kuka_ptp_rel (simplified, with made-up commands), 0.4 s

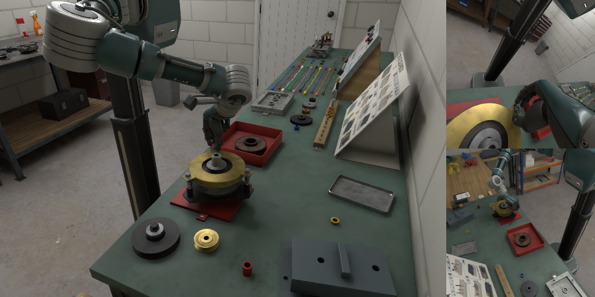R joints 85 60 -109 104 120 -74 -106, 381 -199 123, 0 1 -100, -74 67 0, 21, tips 15 28 124, 24 64 125, 6 65 125, -10 41 66, -22 39 59. Torso joints 825. Base. Camera 713 -849 534, -37 78 -51, 91 42 -2

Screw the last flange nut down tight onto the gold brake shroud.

PTP_REL {A1 2.81, A2 -12.56, A3 -4.10, A4 0.96, A5 -12.21, A6 -17.09, A7 -30.09}
GRIP(21.4)
SET_torso({t1 1.3})
